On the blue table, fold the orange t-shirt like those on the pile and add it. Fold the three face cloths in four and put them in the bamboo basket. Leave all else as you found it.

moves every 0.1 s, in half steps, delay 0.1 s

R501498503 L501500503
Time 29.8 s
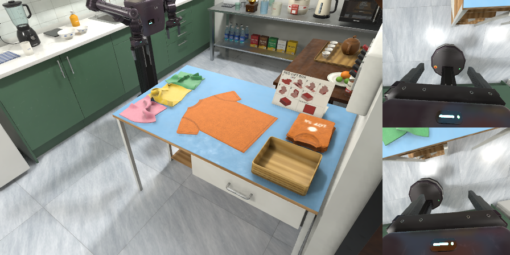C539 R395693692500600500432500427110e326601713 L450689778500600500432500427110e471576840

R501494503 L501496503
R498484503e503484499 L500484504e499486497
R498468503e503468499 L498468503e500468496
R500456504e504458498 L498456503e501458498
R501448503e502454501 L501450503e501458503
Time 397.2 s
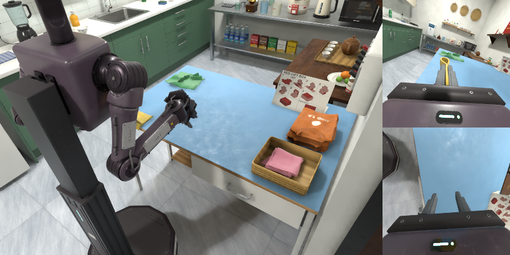C539 R490692491524588540546453576045e432661396 L383707573556500583582482445006e308654471

L525490482518498528500
L526490481520500529500
L526492481520500529500
L525494482518498528500
L526496481518498528500
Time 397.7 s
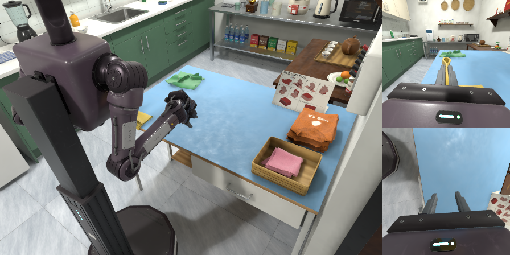C539 R490692491524588540546453576045e432661396 L389705569555500583583512445006e308654472

L526500481518500528500
L525502482518500528500
L525506482518500528500
L523510481520500529500
L523514481520498529500
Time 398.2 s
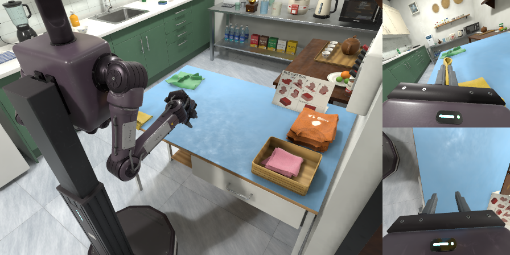C539 R490692491524588540546453576045e432661396 L397706564555501584575545451006e311656473

L524516484518498528500
L524516484518500528500
L523518481518500528500
L523518481517498529500
L525518482517498529500
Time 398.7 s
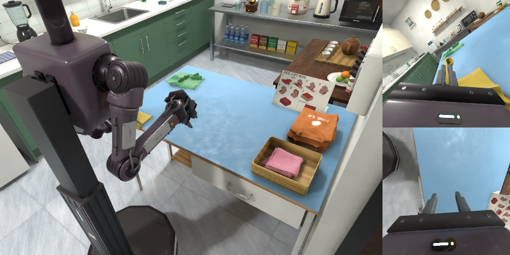C539 R490692491524588540546453576045e432661396 L404711559554500584559571462006e317660473

L525520482518500528500
L523524481518500528500
L523526481517500529500
L522526483517498529500
L521524485518498528500
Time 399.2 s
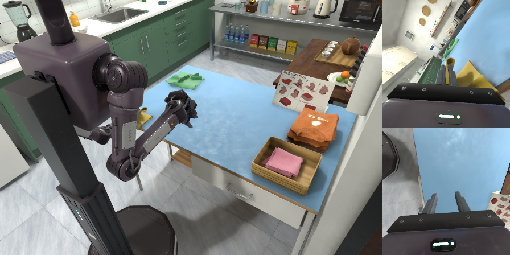C539 R490692491524588540546453576045e432661396 L410718555553501585537590476006e326663474

L521524485518500528500
L518524485517500529500
L517522487515498528500
L514518490514498523500
L510514492513498520500
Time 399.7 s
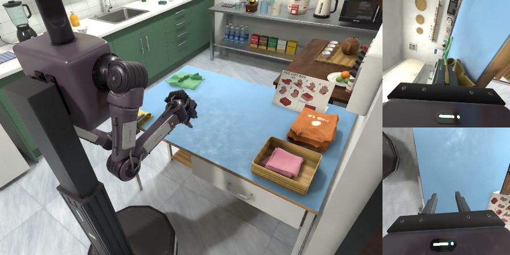C539 R490692491524588540546453576045e432661396 L416724551552501586513599492005e335665474

L507510493509500515500
L503506495505500510500
L501502498
hold
hold
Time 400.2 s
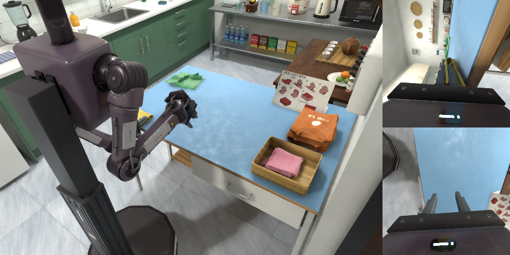C539 R490692491524588540546453576045e432661396 L418727550551501586503600498005e338666475

hold
L498498499502500501500
hold
L496496502
L492494505500500500514
L493494503
hold
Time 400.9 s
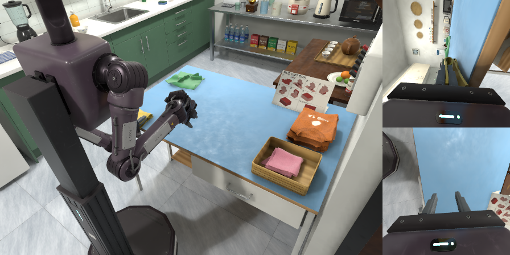C539 R490692491524588540546453576045e432661396 L417726551551500586502600498005e337666475

hold
hold
hold
L501498498
L506498494
L512498488
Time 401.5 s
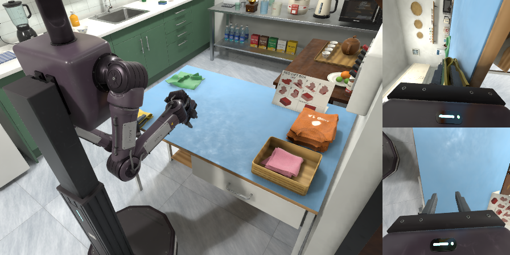C539 R490692491524588540546453576045e432661396 L417726551551500586502600498019e337666475

L518498485
L523498481
L523498479
L520498475
L509498466500502500500
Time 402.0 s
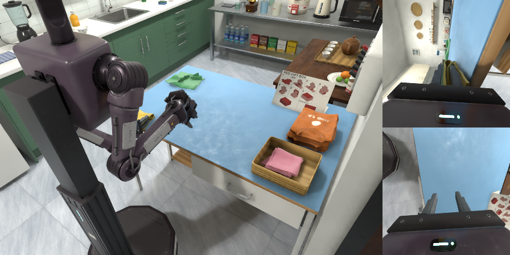C539 R490692491524588540546453576045e432661396 L423725546551500586502600498019e341666473

L497498458500504500508
R497498498 L482498453502504501500
L471498452502506501526e469494490
L470502453503508502500e468494494
L473506460503508502536
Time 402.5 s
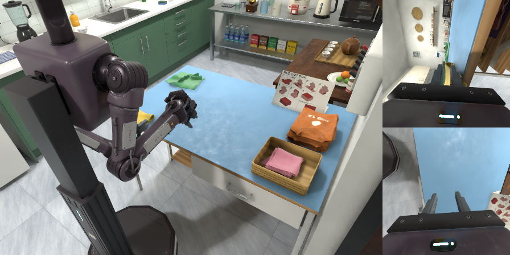C539 R490692491524588540546453576045e432661396 L420725536554500584501600499028e336665469

L478512470502506501500
L481528481498506503516
L491522499
L494518506
hold
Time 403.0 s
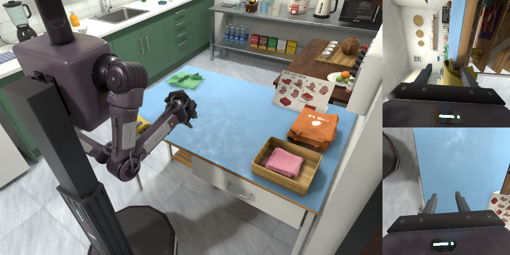C539 R490692491524588540546453576045e432662396 L415729530559500581500600500070e334665468

L497502501
hold
hold
L498498499
hold
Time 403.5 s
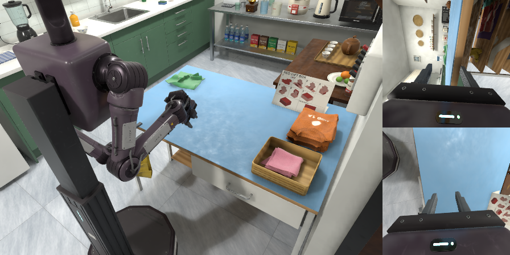C539 R490692491524588540546453576045e432661396 L415730530559500581500600500070e335665468

hold
hold
hold
hold
hold
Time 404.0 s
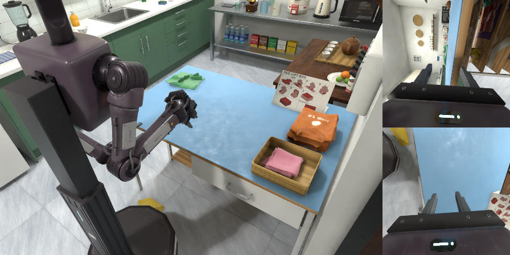C539 R490692491524588540546453576045e432661396 L415730530559500581500600500070e335665468

hold
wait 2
B499503500
B497509499
B493519497
R493496500501500498500 B489529495
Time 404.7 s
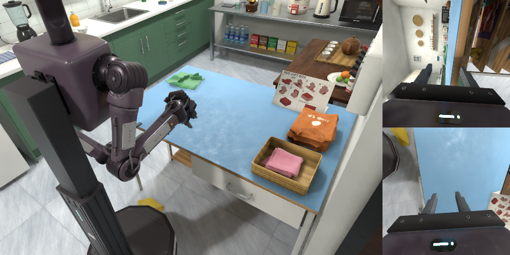C539 R489692491524589540546454576045e427661396 L413730530559500581499600500070e331665469

B485538493
B482546492
B480552492
B479557491
B478560490
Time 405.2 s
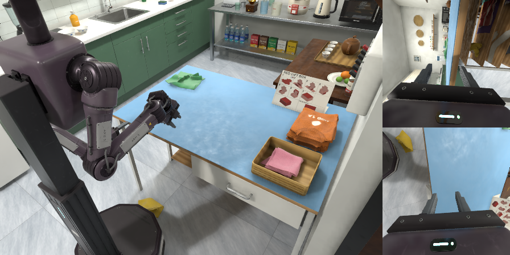C539 R464692493525588540548453574045e400661399 L389730534561500579500600500070e304665476

L500500500 B477562490
B477562490
B478560490
B479556491
B481552492
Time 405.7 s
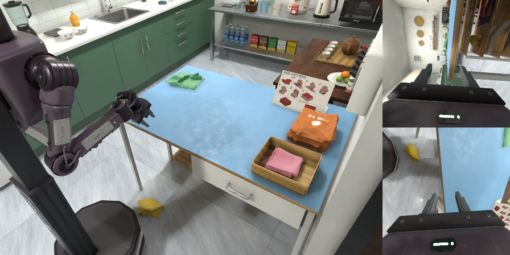C539 R434692496527588539550453572045e370661405 L361730541564500577500600500070e277665484

B483546492
B485538493
B489529495
B493520497
B496510499
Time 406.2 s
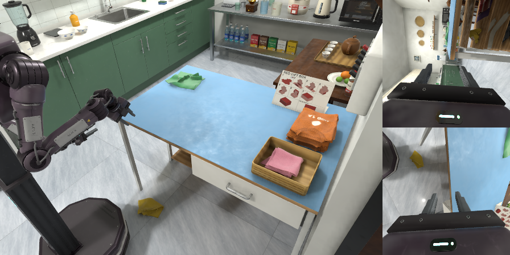C539 R409692500528588538552453571045e343661411 L338730546566500575500600500070e252665492

hold
hold
hold
hold
hold
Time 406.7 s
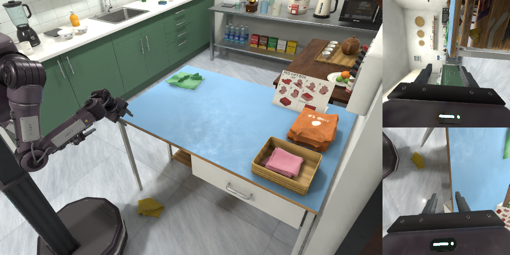C539 R409692500528588538552453571045e342661410 L338730546566500575500600500070e252665492

hold
hold
hold
L498498499
L494490506496500502500
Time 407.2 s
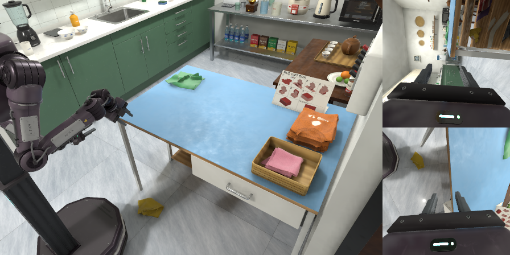C539 R409692500528588538552453571045e342661410 L337730546566500575500600500070e251665492

L486482510490498508496
L482474515485498512500
L478468517482498515494
L476462520478498517500
L473458521477498519496
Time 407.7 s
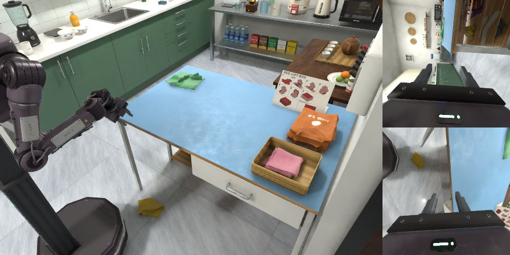C539 R409692500528588538552453571045e342661410 L334725550564514575491599490065e237661498

L472456523478498517500
L474456524478498517497
L474456524477496519500
L474456524477496519497
L472456523477498519500
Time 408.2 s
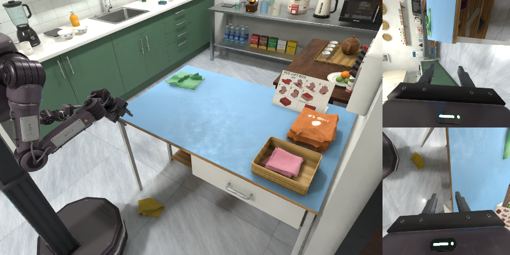C539 R408692500528588538552453571045e342661411 L326712557557544570473590465055e218648509

L474456524477498519500
L474458524477498519500
L475458522475496518495
L475458522477496519500
L477460521478498517500
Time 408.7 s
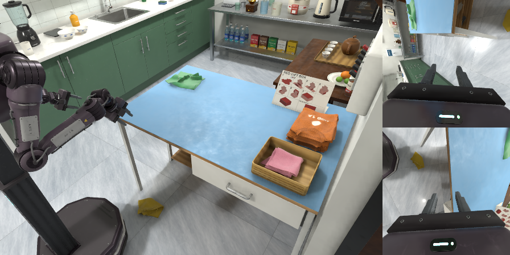C539 R408692500528588538552453571045e342661410 L319702563547565559461576447050e211639519

L480464518481498516500
L482470515484498514497
L485478509486498510500e503508492
L487486506490500508500e509522485
L492492502495500504500
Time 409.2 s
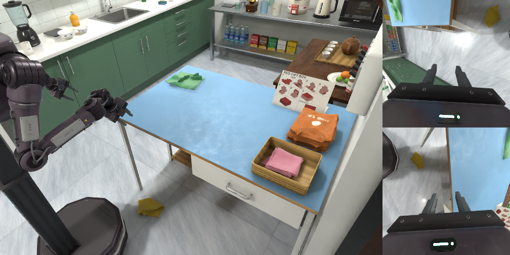C539 R408692500528588538552453571045e342661410 L314692569535581548453559435047e208633524

L497498498
hold
hold
hold
hold
L502500497
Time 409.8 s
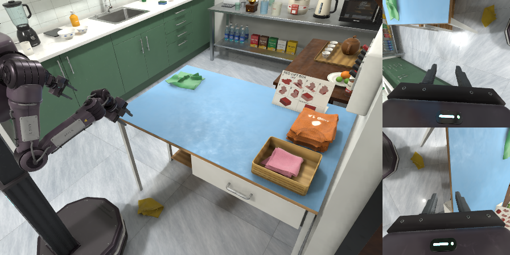C539 R408692500528588538552453571045e342661410 L313692569534582546452558434047e209634523

hold
hold
hold
R499502497 L499500497
R499506497e499508502 L500506496e503512499
R499514497e498518503 L500514496e503520499
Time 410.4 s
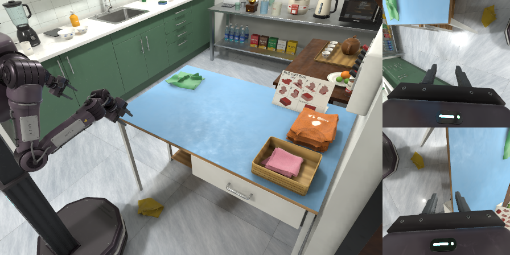C539 R408693500528588538552453571045e342662410 L313693569534582546452557434047e209635523

R501520498e500524504 L499520497e503526499
R501526498e501528503 L498524499e502530501
R499532497e499534502 L499532497e502536501
R499538497e499540502 L499538497e502542501
R499542497e503542499 L499544497e502544501
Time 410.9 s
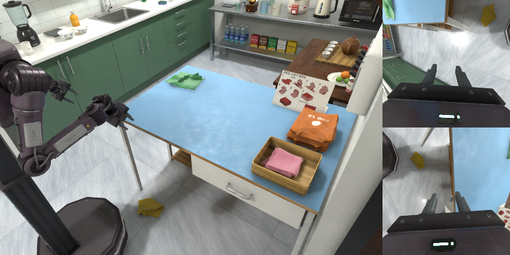C539 R408701500528588538552453571045e342670410 L313701569534582546452557434047e209643523

R499548497e510542492 L499548497e501542503
R499552497e512540488 L501550498e501542503
R501548498e506540494 L501546498e501542503
R500540500e502540501 L499540497e502542501
R498538499e499542502 L499538497e500542500
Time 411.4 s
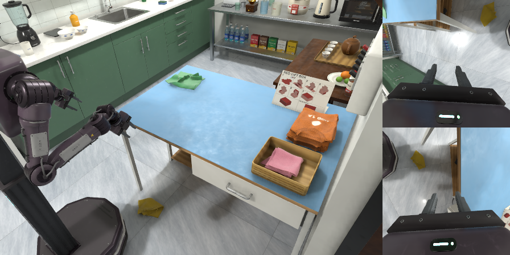C539 R409714500528588538552453571045e344682408 L313714569534582546452558434047e209654524

R499542497e503542499 L499542497e502542501
R499544497e503542499 L499542497e502544501
R499542497e500542500 L499542497e502544501
R498538499e497542505 L499538497e501544498
R498540499e501542503 L498540499e501544498
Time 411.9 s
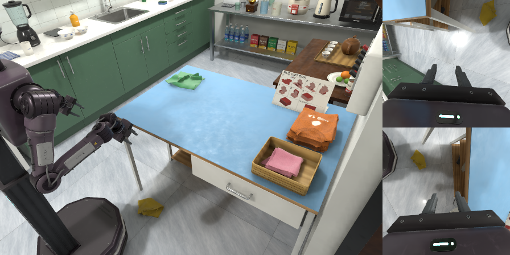C539 R408726500528588538552453571045e344693408 L313726569534582546452557434047e209666524

R501540498e498542503 L498538499e503544499
R501542498e500542500 L499540497e502544501
R499540497e501542503 L502540497e502544501
R499542497e503542499 L501542498e502544501
R501540498e501542503 L499540497e503544499
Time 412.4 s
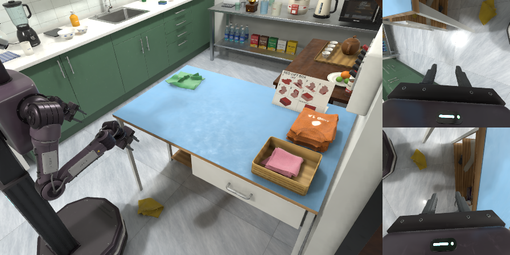C539 R408738500528588538552453571045e344705408 L313738569534582546452558434047e209678524

R499538497e498542503 L499538497e501544498
R499540497e500542500 L499542497e502542501
R501542498e500542500 L499542497e502542501
R500540500e498542503 L500538500e503544499
R498540499e502542501 L500540500e502544501
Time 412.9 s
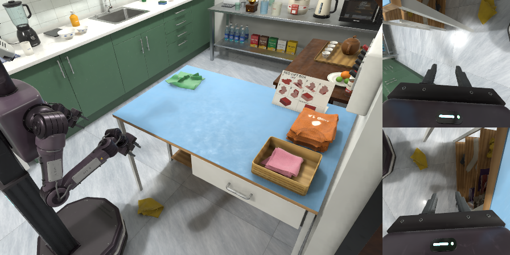C539 R408749500528588538552453571045e343716408 L313749569534582546452558434047e209689524

R499544497e505542496 L499544497e502542501
R501542498e500542500 L499540497e500542500
R501540498e499542502 L499540497e502542501
R498538499e498542503 L499538497e503544499
R499538497e499542502 L500538500e503544499
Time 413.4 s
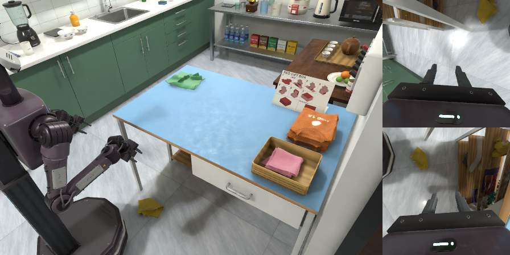C539 R408761500528588538552453571045e344728408 L313761569534582546452557434047e209701524

R499540497e502542501 L500540500e503544499
R501540498e502542501 L499540497e502544501
R500542500e502542501 L499542497e502544501
R500540500e498542503 L499540497e502544501
R501540498e498542503 L499540497e503544499
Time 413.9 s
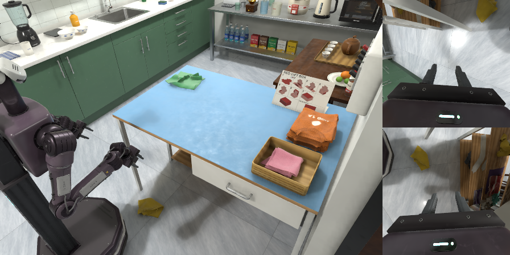C539 R408772500528588538552453571045e344740408 L313772569534582546452557434047e209712524

R499542497e503540499 L501540498e502542501
R499542497e501540498 L500540500e502542501
R501542498e500540500 L500540500e502542501
R500538500e498542503 L499538497e501542498
R498536499e498542503 L499536497e501542498
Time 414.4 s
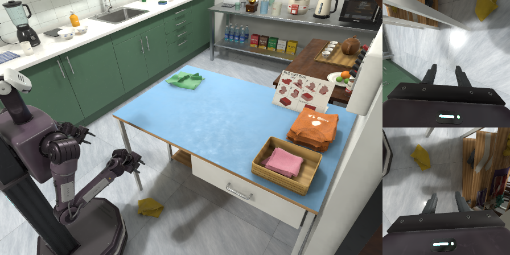C539 R408784500528588538552453571045e344751408 L313784569534582546452558434047e209724524

R498534499e496542507 L498534499e501544498
R501530498e489544514 L499530497e502546497
R501524498e490536513 L501524498e504538498
R501518498e497522505 L500516500e503524499
R501510498e503510499 L500510500e502512501
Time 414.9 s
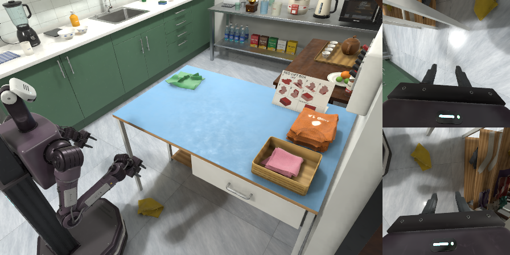C539 R408791500528588538552453571045e342761411 L313791569534582546452558434047e209734523

Re503504499
R499502497
L499500497
hold
R500500500
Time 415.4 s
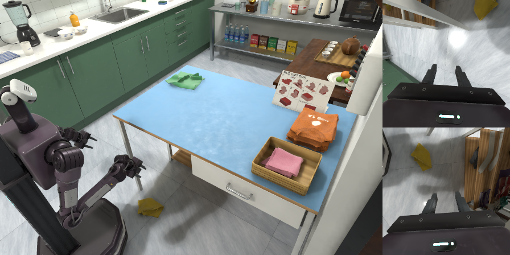C539 R408792500528588538552453571045e342761410 L313792569534582546452558434047e209734523

hold
R501504498e499504502 L500502500
R501510498e499510502 L500508500e503514499
R499516497e499518502 L501516498e503522499
R498522499e500526500 L499524497e502526501
R500530500e500532500 L499530497e502532501
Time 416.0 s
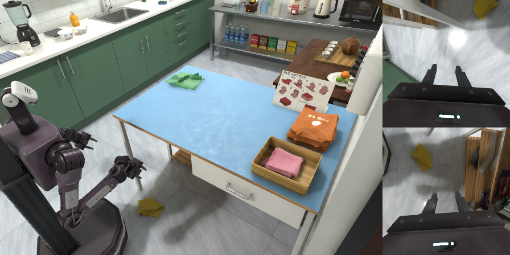C539 R408795500528588538552453571045e342763410 L313795569534582546452557434047e209736523

R501536498e501538503 L500536500e503540499
R501542498e504540498 L500542500e502542501
R500548500e509540489 L499548497e501540503
R498552499e513540487 L499550497e500538504
R499548497e507540493 L499546497e501540503
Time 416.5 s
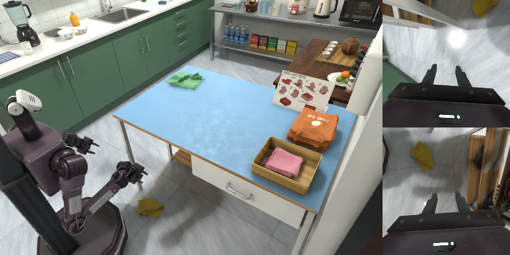C539 R408808500528588538552453571045e344776408 L313808569534582546452558434047e209748524

R498542499e500540500 L500540500e502542501
R500540500e499542502 L500540500e503544499
R500540500e499542502 L500540500e501544498
R501540498e502542501 L499540497e500542500
R499540497e503542499 L499540497e502542501
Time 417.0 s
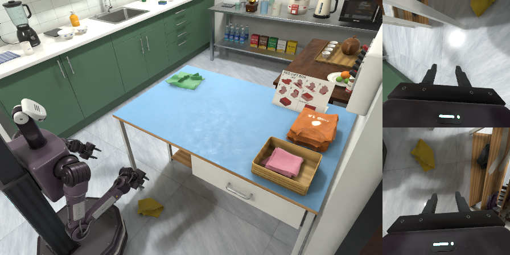C539 R408820500528588538552453571045e344787408 L313820569534582546452558434047e209760524

R501538498e498542503 L499538497e502544501
R500540500e499542502 L500540500e502544501
R500544500e504540498 L500544500e502542501
R498542499e501540498 L500542500e502542501
R498538499e496542502 L498536499e501542498
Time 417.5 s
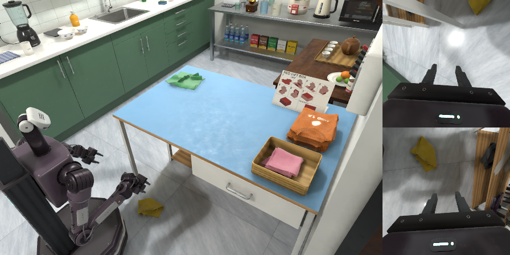C539 R408831500528588538552453571045e344798408 L313832569534582546452557434047e209771524

R500540500e499542502 L499538497e500542500
R501540498e502542501 L499542497e502544501
R501542498e503542499 L500542500e502544501
R500540500e499542502 L500540500e503544499
R498542499e500542500 L501540498e502544501
